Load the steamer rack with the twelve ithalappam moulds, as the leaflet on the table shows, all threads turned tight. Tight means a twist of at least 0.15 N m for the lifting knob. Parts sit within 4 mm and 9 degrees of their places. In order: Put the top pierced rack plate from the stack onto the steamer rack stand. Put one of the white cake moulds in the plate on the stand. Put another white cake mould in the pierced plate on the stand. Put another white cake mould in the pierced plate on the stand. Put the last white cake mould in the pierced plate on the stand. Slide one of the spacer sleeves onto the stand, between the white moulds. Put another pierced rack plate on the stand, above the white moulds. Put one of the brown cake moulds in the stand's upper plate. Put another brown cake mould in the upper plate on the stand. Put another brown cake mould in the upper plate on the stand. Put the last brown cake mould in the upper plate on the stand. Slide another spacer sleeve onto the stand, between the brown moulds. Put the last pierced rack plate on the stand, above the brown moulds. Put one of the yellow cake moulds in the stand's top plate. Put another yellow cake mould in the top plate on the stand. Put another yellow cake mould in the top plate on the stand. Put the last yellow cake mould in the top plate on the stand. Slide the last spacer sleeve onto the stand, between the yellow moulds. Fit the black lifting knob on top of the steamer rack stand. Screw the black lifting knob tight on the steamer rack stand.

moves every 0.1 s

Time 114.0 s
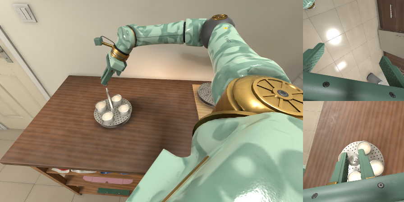C546 R446595370440578482471500596021e547541356 L405575233487586451444453432110e400496196 E447546

R500511500
R500514500
R500514500
R500513500
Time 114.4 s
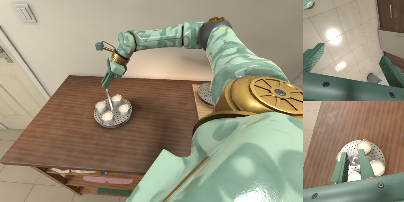C546 R445601371440578482471500596021e545543357 L405575233487586451444453432110e400496196 E447546

R500513500
R500513500
R500514499
R500518499
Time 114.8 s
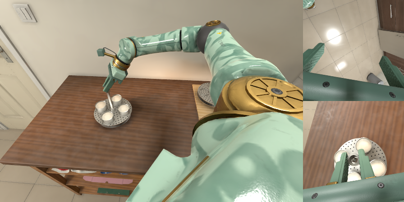C546 R445606371440578482471500596021e544545357 L405575233487586451444453432110e400496196 E447546

R501523500
R501528500
R500531500
R500532499
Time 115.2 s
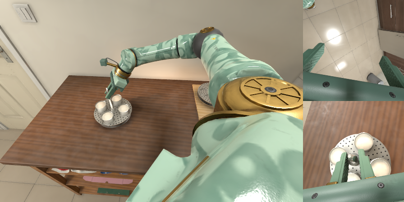C546 R445618371440578482471500596021e542550357 L405575233487586451444453432110e400496196 E447546

R501531499
R501529500
R500526500
R500520500
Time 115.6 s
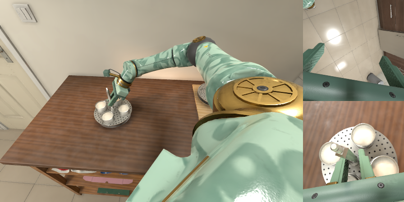C546 R445631371440578482471500596021e539556356 L405575233487586451444453432110e400496196 E447546

R500514500
R501507500
hold
hold
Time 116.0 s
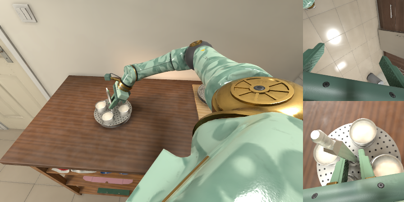C546 R445635371440578482471500596021e538558356 L405575233487586451444453432110e400496196 E447546

R500500499500500500515
hold
hold
hold
R504497501
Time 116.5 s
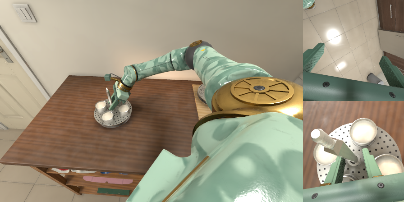C546 R445635371440578482471500596036e538558356 L405575233487586451444453432110e400496196 E447546

R510493503
R518491508500501500500
R525491515500503500500
R531493524500506500500
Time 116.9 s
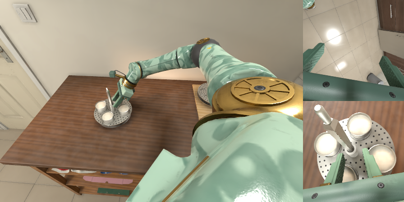C546 R452632374440578484473500596036e544556355 L405575233487586451444453432110e400496196 E447546

R535496532500509500500
R537498537500511499500e520493497
R537499539500512499500e515494498
R536500539500512500500
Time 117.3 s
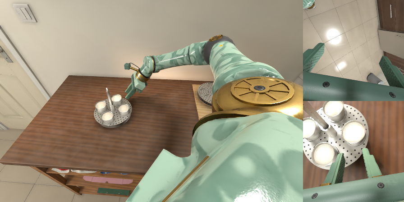C546 R467631389438579493488500599036e552554354 L405575233487586451444453432110e400496196 E447546

R537501539500512500500
R535501537500512500500
R531501533500511499500
R525501527501508499500
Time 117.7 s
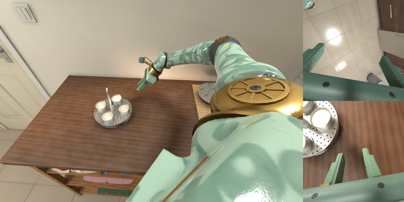C546 R480632403438578501503501600036e556554353 L405575233487586451444453432110e400496196 E447546

R518500520501506500500
R511500512500504500500
R505500505
hold
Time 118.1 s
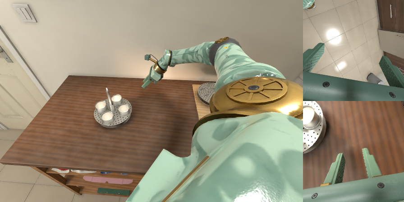C546 R486632410439579506511501599036e556555353 L405575233487586451444453432110e400496196 E447546

hold
hold
B496497498
B488492493
B480486489
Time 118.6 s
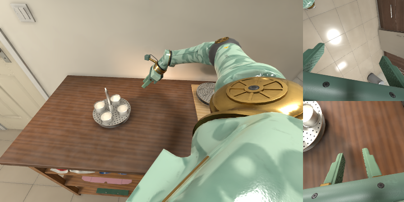C546 R487632410439579506511500599036e557555353 L406575233487586451444453432110e401496196 E447546

B473482485
R503499500 B468478482
B465477481
B466477481
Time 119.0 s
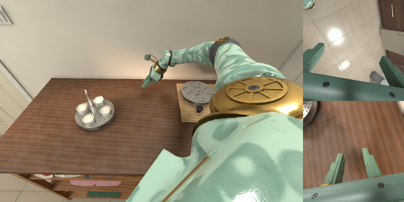C546 R487632410439579506511500599036e556555353 L405575233487586451444453432110e400496196 E447546

B468479482
B473482485
B480487489
B489492494
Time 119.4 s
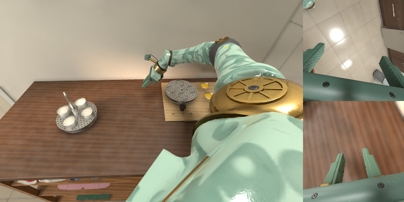C546 R486632411439579506511500599036e556555353 L405574233487586451444453432110e400496196 E447546

B495495497
B493494496
B486489491
B479483487
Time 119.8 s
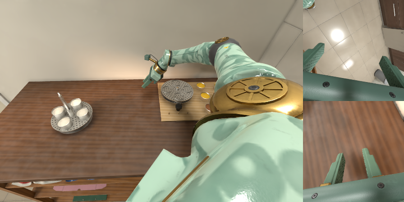C546 R487632410439579506511500599036e557555353 L406575233487586451444453432110e401496196 E447546

B474478484
B471475482
B470474481
B471475482
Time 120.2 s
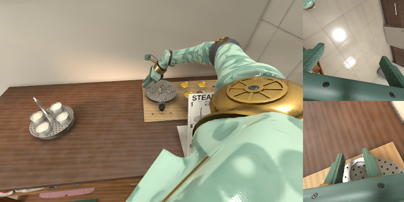C546 R487632410439579506511500599036e556555353 L405575233487586451444453432110e400496196 E447546

B474478484
B479482487
B485487490
B492494495
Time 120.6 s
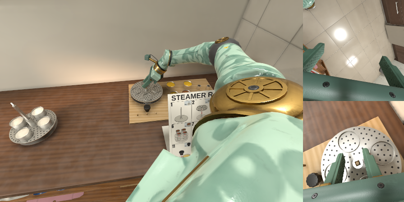C546 R486632411439579506511500599036e556555353 L405574233487586451444453432110e400496196 E447546

hold
hold
hold
hold
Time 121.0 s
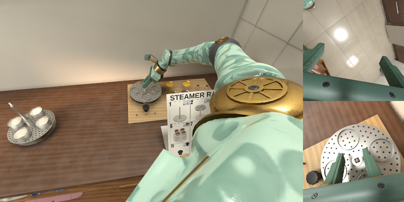C546 R487632411439579507511500599036e556555353 L405575233487586451444453432110e400496196 E447546

R501504501
R500509502
R499514501500500501500
R500517500
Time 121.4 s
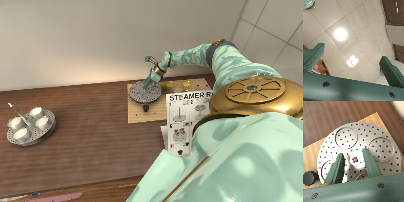C546 R487636411439579506511500599036e554557353 L405575233487586451444453432110e400496196 E447546

R501516500
R500513500
R500507500
hold
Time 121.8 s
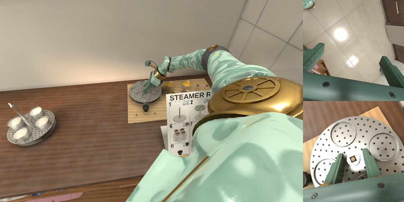C546 R487641411438578506511501599036e551561353 L405575233487586451444453432110e400496196 E447546

hold
hold
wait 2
R500499499500500500464
hold
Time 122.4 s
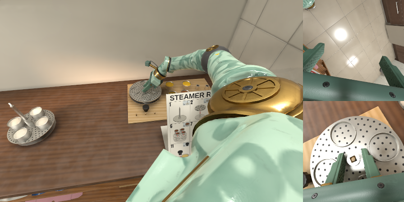C546 R487641411438578506511501599023e551561353 L405575233487586451444453432110e400496196 E447546

hold
hold
R500496500
R500489500
R499479499501501500500
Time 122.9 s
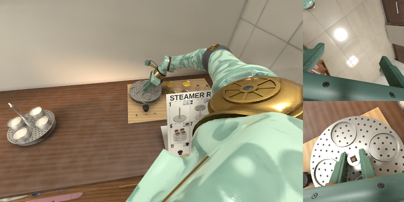C546 R487639411438578506511501599023e552560353 L405575233487586451444453432110e400496196 E447546

R497471496
R491467489500502500500
R481467481499504500500
R474469474499506500500
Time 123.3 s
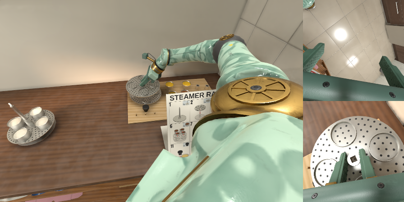C546 R482627407439579509515500599023e559552353 L405575233487586451444453432110e400496196 E447546

R470470471500506501500
R470471471500507501500
R469473470499507500500
R469474470499507500500
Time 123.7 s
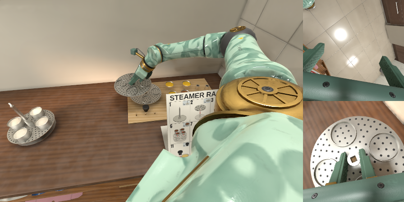C546 R470615395440578515524500597023e562547352 L405575233487586451444453432110e400496196 E447546

R469474470500507501500
R469474471500507501500
R469474471500507500500e483492506
R471476472500507500500
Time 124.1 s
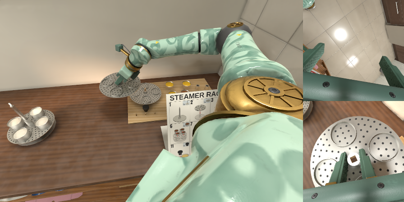C546 R457605382441578521534500594023e557544354 L405574233487586451444453432110e400496196 E447546

R474477475500506501500
R479482480499504501500
R485486485500503500500
R491492491500502500500
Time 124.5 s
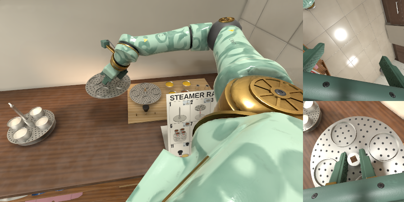C546 R448597374443578524540501592023e551542356 L405574233487586451444453432110e400496196 E447546

R496496496
hold
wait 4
R501498499
hold
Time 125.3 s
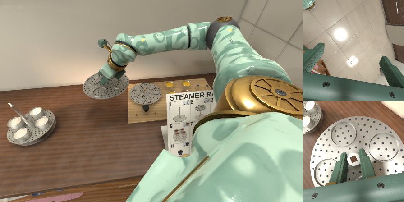C546 R447596373443578525541501591023e550542356 L405574233487586451444453432110e400496196 E447546

hold
R501499500
hold
B501501501
B505504503
B510509506
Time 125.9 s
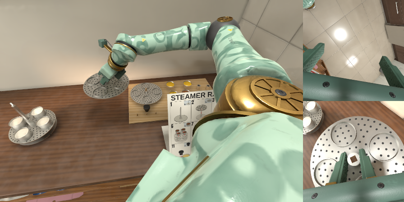C546 R447596373442578525541501591023e550542356 L405574233487586451444453432110e400496196 E447546

B515514510
B520518513
B523521515
B525523517
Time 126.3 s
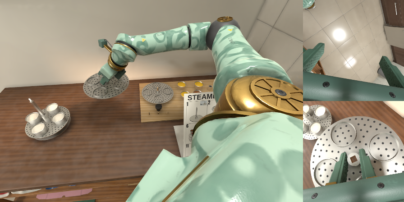C546 R447596373443578525541501591023e553542356 L405574233487586451444453432110e401496197 E447546

B526524517
B525523516
B523522515
B520519514
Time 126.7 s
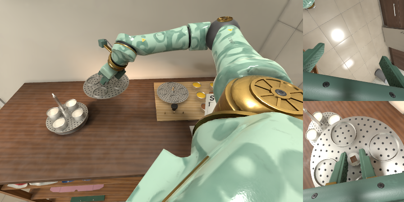C546 R447596373443578525541501591023e551542356 L405575233487586451444453432110e400496196 E447546

B516515511
B511510507
hold
B503502502
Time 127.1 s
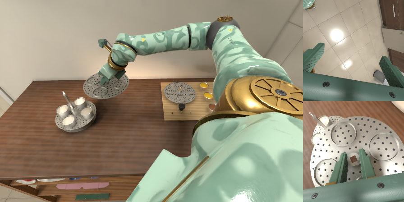C546 R447596373443578525541501591023e551542356 L405575233487586451444453432110e400496196 E447546

B506504504
B511508506
B516511509
B520514512
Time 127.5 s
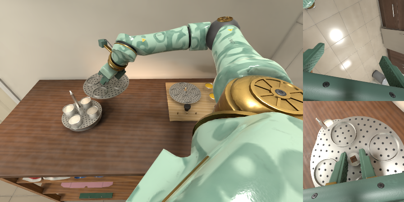C546 R447596373443578525541501591023e552542356 L405575233487586451444453432110e401496197 E447546

B523517514
B525518515
B526518515
B526518515
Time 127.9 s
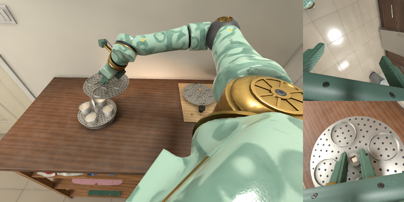C546 R447596373443578525541501591023e553542356 L405574233487586451444453432110e401496197 E447546

B525518514
B522516513
B519513511
B514510509
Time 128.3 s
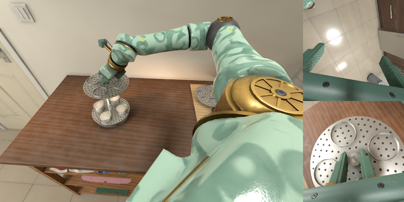C546 R447596373443578525541501591023e552542356 L405575233487586451444453432110e401496196 E447546

B509507505
hold
hold
hold
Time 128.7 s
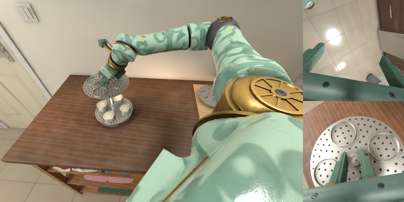C546 R447596373443578525541501591023e550542356 L405575233487586451444453432110e400496196 E447546

hold
hold
hold
hold
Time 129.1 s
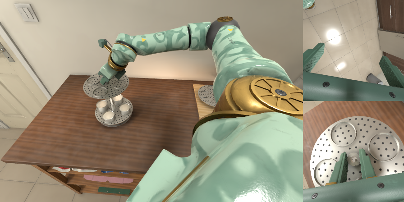C546 R447596373443578525541501591023e550542356 L405575233487586451444453432110e400496196 E447546

hold
R501505500
R501510500
R501513500
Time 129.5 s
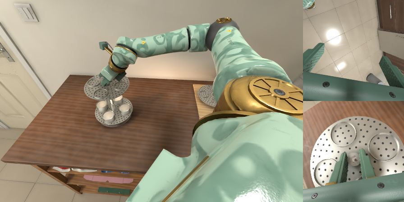C546 R447598373443578525541501591023e550543356 L405574233487586451444453432110e400496196 E447546

R501513500
R500513500
R500513500
R500513500
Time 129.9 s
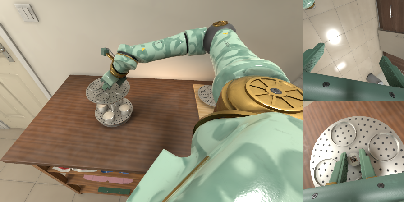C546 R447605373442578525541501591023e549545356 L405574233487586451444453432110e400496196 E447546

R501514499
R501518499
R502523500
R501527500
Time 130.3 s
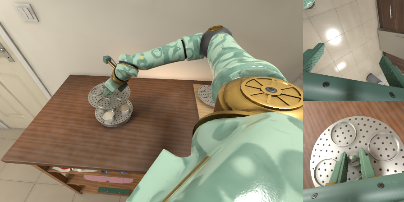C546 R447614373442578525541501591023e548548356 L405574233487586451444453432110e400496196 E447546

R501530500
R501529500
R501526500
R501519500e494506500
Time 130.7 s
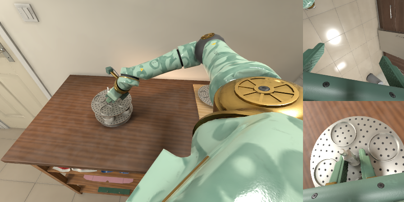C546 R446626373442578524541502591023e545553356 L405574233487586451444453432110e400496196 E447546

R501513500e496503500
R501506500
hold
hold
R501500500500500500513
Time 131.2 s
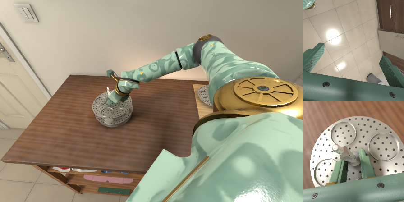C546 R446629373442578524541502591023e544554356 L405575233487586451444453432110e400496196 E447546

hold
hold
hold
R501499499
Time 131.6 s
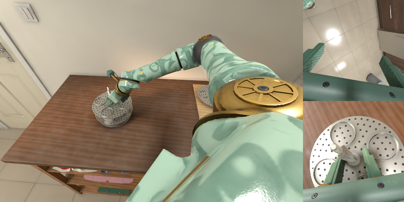C546 R447629373442578524541502591036e544554356 L405575233487586451444453432110e400496196 E447546

R506495497
R514492495
R525491499499496497500
R535493507498493494500
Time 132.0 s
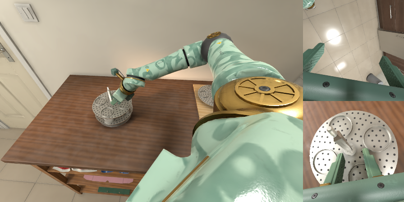C546 R454626373444580522538501593036e549552355 L405575233487586451444453432110e400496196 E447546

R543497516497489491500
R547501522496487489530
R548502525496486488500
R547502526496485488500
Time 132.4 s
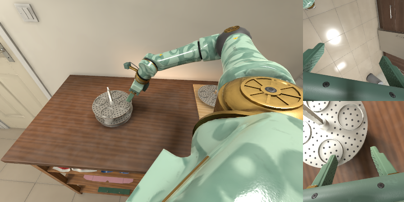C546 R473626382454588509521500598066e559547353 L405575233487586451444453432110e400496196 E447546

R546502526497485488500
R545503527498485488500
R545503527499485487500
R545503528500485487500
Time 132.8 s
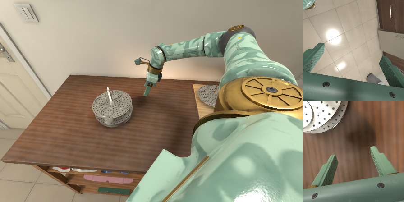C546 R492628394469595499499501600066e561546352 L405575233487586451444453432110e400496196 E447546

R546504528501486487500
R546505528501486487500e491499503
R546507529502486487500e488500504
R545509529503486487500e486501504
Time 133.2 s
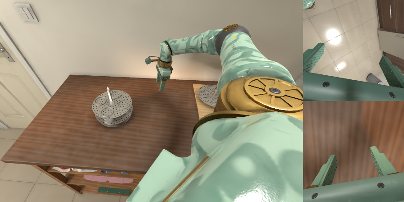C546 R509630404485599497481500598066e558546354 L405574233487586451444453432110e400496196 E447546

R541513526504487488500
R534515522504489490500
R523517515503493493500
R513516508502497496500
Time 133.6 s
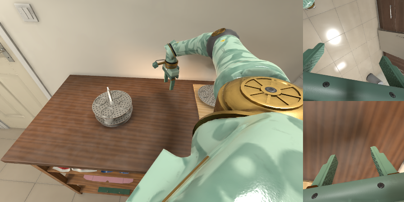C546 R523637413499600500465500594066e553549355 L405574233487586451444453432110e400496196 E447546

R505510503501499498500
hold
hold
hold
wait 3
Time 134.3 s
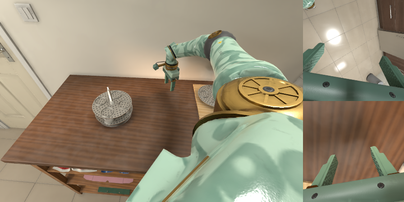C546 R524639414500600500465500594066e551551355 L405574233487586451444453432110e400496196 E447546

R500499500
hold
R499500500
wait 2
B496497493
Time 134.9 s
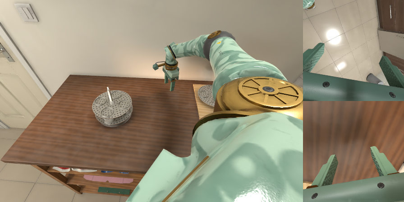C546 R524639414500600500465500594066e551551355 L405574233487586451444453432110e400496196 E447546

B489491482
B481484470
B475479461
B472477456
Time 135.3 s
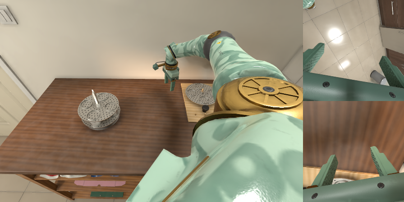C546 R524639414500600500465500594066e556551355 L405575233487586451444453432110e402496198 E447546

B472478456
B474480460
B479483468
B487489479
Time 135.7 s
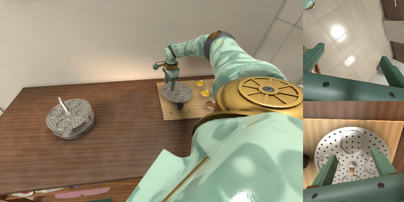C546 R524639414500600500465500594066e553551355 L405574233487586451444453432110e400496197 E447546

B494494489
B495493489
B490488480
B484481469
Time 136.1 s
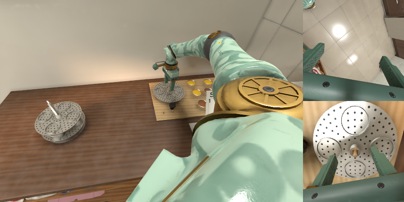C546 R525639414501600500465500594066e553551355 L406575233488586451444453432110e402496196 E447546

B479476460
B477473455
B478473456
B480476461
